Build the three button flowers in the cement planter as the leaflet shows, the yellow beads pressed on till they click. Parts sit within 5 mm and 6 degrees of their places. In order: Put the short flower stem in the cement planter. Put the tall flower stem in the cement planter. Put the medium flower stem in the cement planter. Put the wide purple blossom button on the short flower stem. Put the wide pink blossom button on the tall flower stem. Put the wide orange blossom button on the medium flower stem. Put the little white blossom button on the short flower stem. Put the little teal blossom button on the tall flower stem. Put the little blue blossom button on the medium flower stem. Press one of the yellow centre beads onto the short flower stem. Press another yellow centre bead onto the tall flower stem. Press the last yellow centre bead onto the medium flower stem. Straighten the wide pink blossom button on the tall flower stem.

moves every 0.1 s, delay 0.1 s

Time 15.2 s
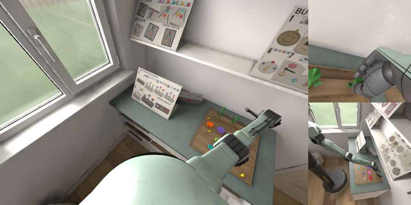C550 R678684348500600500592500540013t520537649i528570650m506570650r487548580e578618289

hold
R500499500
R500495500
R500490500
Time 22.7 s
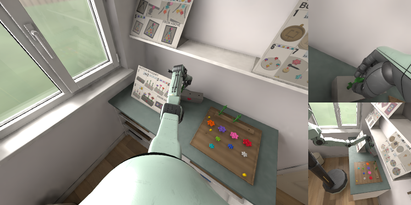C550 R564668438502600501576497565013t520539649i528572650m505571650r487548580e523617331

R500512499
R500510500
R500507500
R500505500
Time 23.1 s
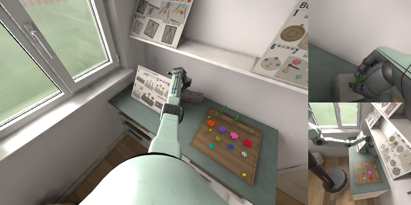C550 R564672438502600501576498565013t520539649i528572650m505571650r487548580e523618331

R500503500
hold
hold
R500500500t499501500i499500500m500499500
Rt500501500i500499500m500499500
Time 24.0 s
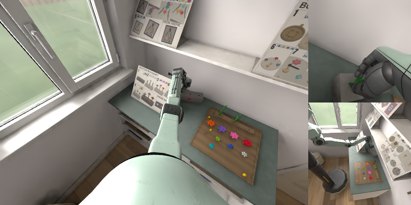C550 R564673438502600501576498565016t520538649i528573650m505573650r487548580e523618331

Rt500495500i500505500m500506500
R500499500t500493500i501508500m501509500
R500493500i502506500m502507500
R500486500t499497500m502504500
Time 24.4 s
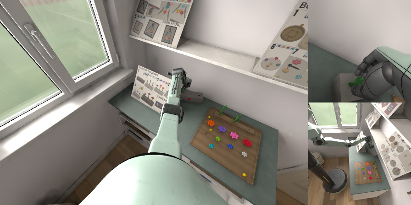C550 R564673438502600501576498565029t520532649i528580650m505580650r487548580e523618331

R501478498i502501500m502501500
R504472496
R511470491500501500500
R519472484500501499500
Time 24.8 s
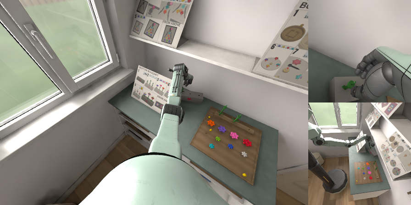C550 R566662437502600502576497565032t519530649i531582650m508582650r487548580e523618330

R528478477
R535483472500501499500
R538488468501501499500
R540491467501501499500
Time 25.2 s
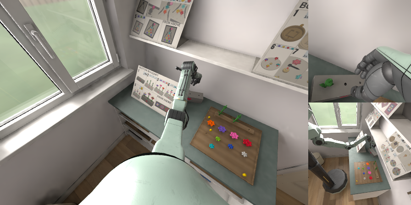C550 R579653426504600503577495564032t519530649i531582650m508582650r487548580e528623326

R540493467501501499500
R540493467501501499500
R540493467500501498500
R539493467500502498500
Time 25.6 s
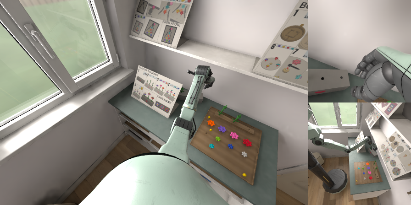C550 R597650412506600505577492563032t519530649i531582650m508582650r487548580e536630317

R539493467501502499500
R540493467501501499500
R540493467501501498500
R539495467501501498500
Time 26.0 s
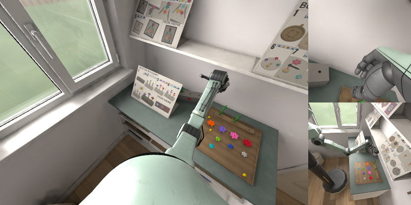C550 R614647397508599506578489561032t519530649i531582650m508582650r487548580e544633310

R537500469501501499500
R534506472501501499500
R526513478
R517518486
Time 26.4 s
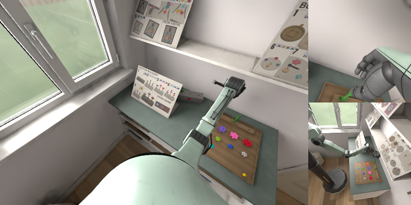C550 R630648384510599508579487560032t519530649i531582650m508582650r487548580e551634302

R509519492500501499500
R504517497
R501510499
hold
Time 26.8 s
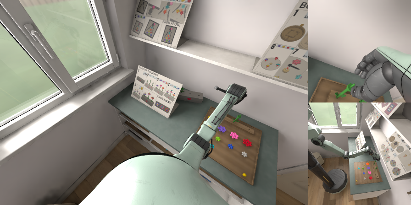C550 R634655381511599508579487560032t519530649i531582650m508582650r487548580e552637298

hold
hold
R501506501500499500500
R503512501500498500500
R503518500
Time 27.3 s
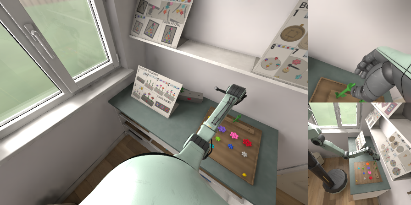C550 R634656381511599508579486560032t519530649i531582650m508582650r487548580e552638298

R501522499
R500520499
R500513500
R500506500
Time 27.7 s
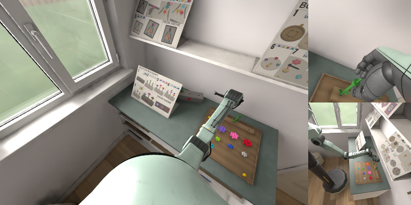C550 R634665381511599508578487561032t519530649i531582650m508582650r487548580e551640296

hold
R500500500
hold
R499500500500499500500t501510500i497494500m497492500
Rm497493501
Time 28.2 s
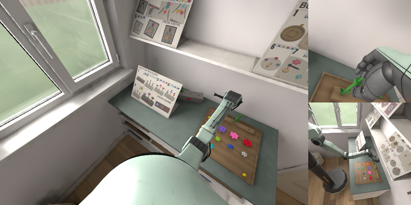C550 R635667382511599508578486561032t519530649i531582650m508582650r487548580e551640296

Rm498493500
Ri499494500m500494499
hold
Rt500503499i499495500m500494498
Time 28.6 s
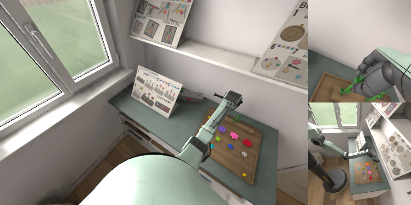C550 R634667382511599508578486561016t520539649i528575650m505574651r487548580e551640296

Rt500505498i499494499m500493498
Rt500506498i499494498m501492497
Rt500508497i500496498m501493496
Rt500511497i501498499
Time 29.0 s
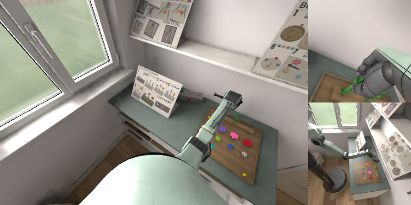C550 R634667381511599508578486561014t520537649i527571650m505569650r487548580e551640296

Rt500514496i501499499m501496497
hold
hold
R500495500
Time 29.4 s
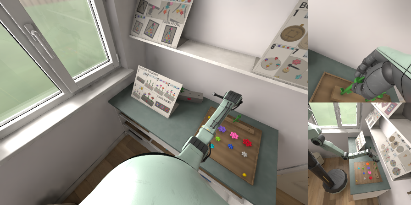C550 R634667381511599508578487561014t520539648i528573650m506571649r487548580e551640296

R500491500
R500486500
R499483501
R495484505
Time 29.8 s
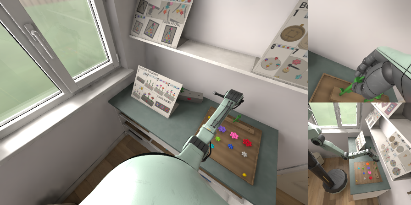C550 R634663381511599508578486561013t521540648i528573650m506571649r487548580e551639296

R488489512500499500500
R479491520500497501500
R471490528499495501500
R467489533499494500500
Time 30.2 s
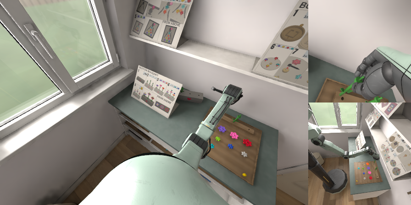C550 R629658387510599509576487563013t521540648i528573650m506571649r487548580e550637300

R464489535500493500500
R463489536500492501500
R463490537499491501500
R463491537499491501500
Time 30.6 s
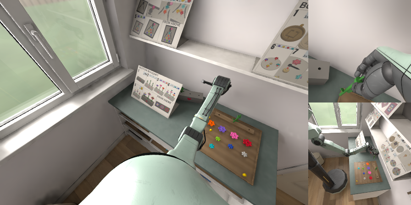C550 R614653402509599508570488571013t521540648i528573650m506571649r487548580e546634307

R463492537499491501500
R464491537500492501500
R464491537500492501500
R467493534500493501500
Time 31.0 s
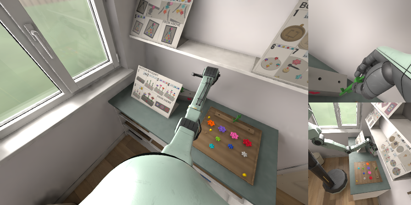C550 R598649418507599508560490580013t521540648i528573650m506571649r487548580e541627317

R471493530500495500500
R478495523501497500500
R485496515501498500500
R493499506
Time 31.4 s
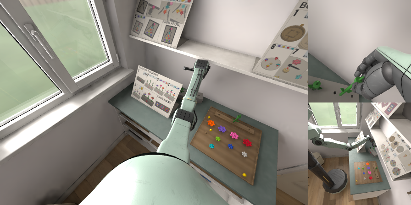C550 R585647431506600508553491584013t521540648i528573650m506571649r487548580e537620324

R498499502
hold
hold
R500504499501502500500
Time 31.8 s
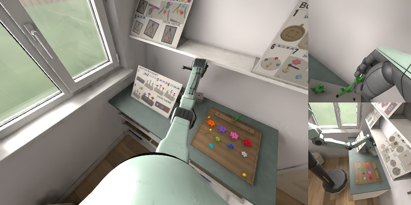C550 R583646433505600508553490585013t521540648i528573650m506571649r487548580e536619325

R500508499502504500500
R499510499503505499500
R499510499503505499500
R500510499
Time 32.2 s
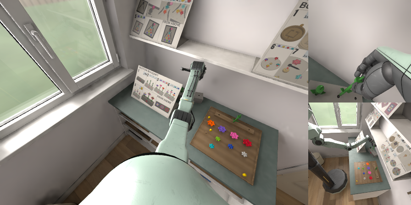C550 R583650433507599511557487581013t521540648i528573650m506571649r487548580e535622324

R500509500
hold
R500502500
hold
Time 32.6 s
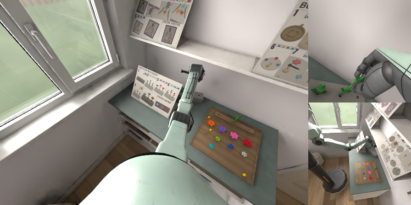C550 R583653433507599511558487580013t521540648i528573650m506571649r487548580e534624323

hold
R500500499
R501501499
R501503499
R500504500
R500503500
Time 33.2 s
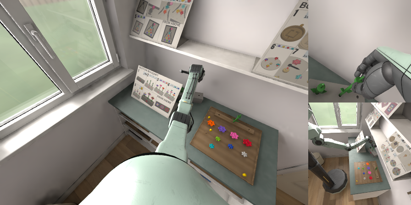C550 R583653433507599511558487580013t521540648i528573650m506571649r487548580e534624323

hold
hold
R500503500
R500508500
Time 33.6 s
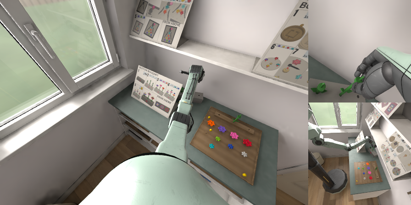C550 R583654433507599512558487580013t521540648i528573650m506571649r487548580e534625322

R500511500
R500512499
R500510500
R500508500
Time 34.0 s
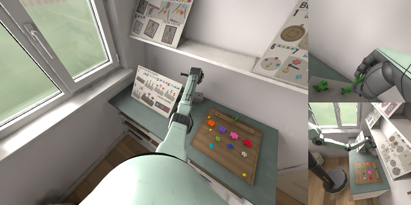C550 R583659432507599511558487580013t521540648i528573650m506571649r487548580e533626322

R499504500
R499503499
R500501500
hold
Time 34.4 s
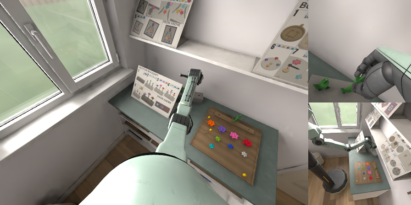C550 R583661432507599511558487580013t521540648i528573650m506571649r487548580e533626321

hold
hold
Rt499501500i500499500m499500500
R500499500t500501500i500499500m500499500
Rt500499500i500501500m500501500
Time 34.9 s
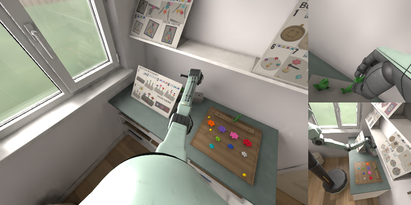C550 R583661433507599511558487580015t520539649i528574650m506572650r487548580e533626321

hold
Rt500499500i500502500m500501500
Rm500501500
Rt500495500i500505500m500506500
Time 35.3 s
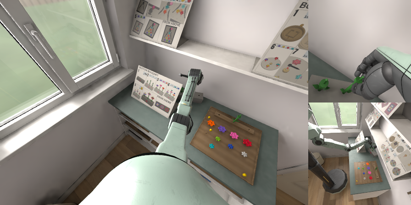C550 R583661433507599511558487580017t520537649i528575650m506573650r487548580e533626321

R500498499t500493500i501506500m501508500
R500493499t499494500i502505500m502507500
R500486500
R502477498500501500500
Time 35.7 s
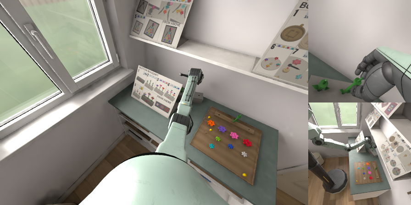C550 R583659432507599512558487580031t520531649i530581650m507581650r487548580e533626321

R505471495500502500500
R513473488500503500500
R521478480500504500500
R530487472500506499500
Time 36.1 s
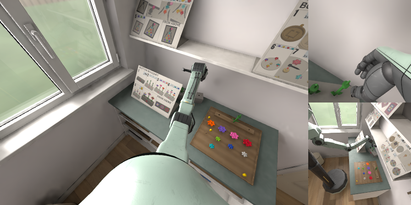C550 R588647429508599512561486578032t520531649i530581650m508581650r487548580e535624322

R538493466500507499500
R541499463500508499500
R541501462500508499500
R540503462500509499500
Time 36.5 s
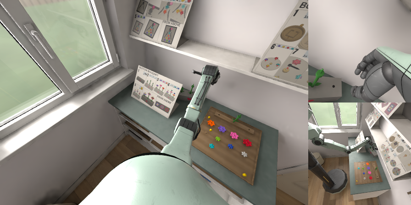C550 R604645414511599512569484570032t520531649i530581650m508581650r487548580e541629316

R540504463500510499500
R540504463500510499500
R541504463500510499500
R541503462500510499500
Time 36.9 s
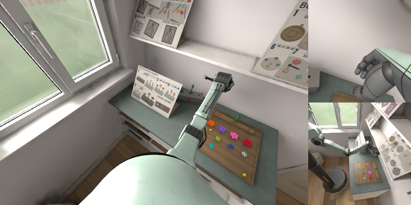C550 R622646397513599511579483560032t520531649i530581650m508581650r487548580e547633308

R540503462500509498500
R540504463500509498500
R540506463500509499500
R540509464500508499500
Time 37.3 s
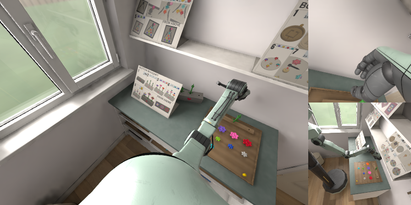C550 R640648381516598509586481548032t520531649i530581650m508581650r487548580e553634301

R538513466500507499500
R530519472500506499500
R521523480501505498500
R511523489
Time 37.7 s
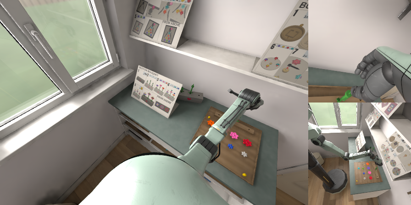C550 R655655367518598508590480539032t520531649i530581650m508581650r487548580e558635295

R505520495500502499500
R501511498
hold
hold
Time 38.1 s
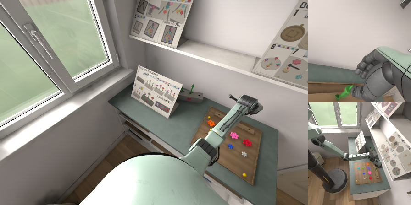C550 R657662364519598508591479537032t520531649i530581650m508581650r487548580e558637292

hold
R498506501500499500500
R497512501500498500500
R497519501
R499522500
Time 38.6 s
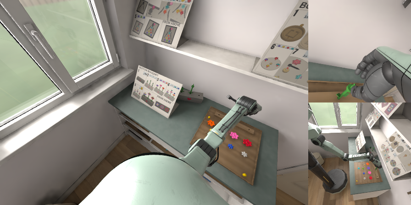C550 R657664365519598508590479538032t520531649i530581650m508581650r487548580e557638291

R499520500
R500513500
R500507500
hold
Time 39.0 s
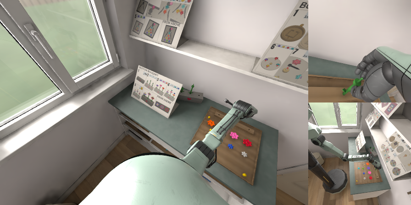C550 R656672365519598508590479538032t520531649i530581650m508581650r487548580e555640290

hold
Rt501510500i497494500m497493500
Ri497495500m497494501
Ri498495500m498494501
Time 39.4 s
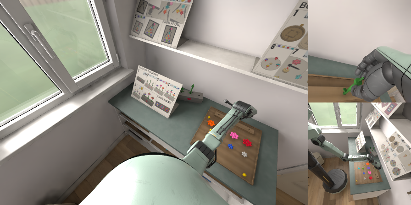C550 R656673365519598508590479538024t520535649i528579650m506578650r487548580e555640290

Ri499494500m500494500
Ri500493499
Rt500503499i500493499m500493498
Rt500505499i500491498m501492497
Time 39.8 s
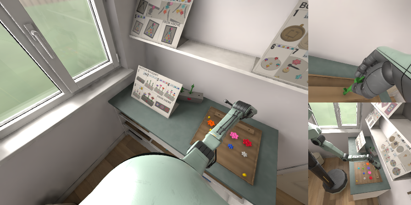C550 R656673365519598508590479538015t520538649i527573650m505572651r487548580e555640290

Rt500508498m501492497
Rt500511498m501492497
Rt500514496i499495498m500493497
Rt500516496i499498499m500494497
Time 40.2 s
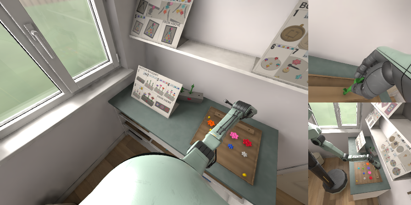C550 R656673365519598508590479538014t520537650i528570650m506569650r487548580e556640290

hold
R500500500
R500496500
R500491500
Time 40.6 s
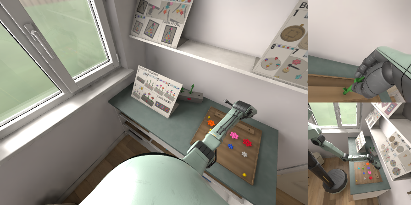C550 R656673365519598508590480538013t521539649i527572650m505571650r487548580e555640290

R500485500
R499483501
R495486506500499500500
R489491512
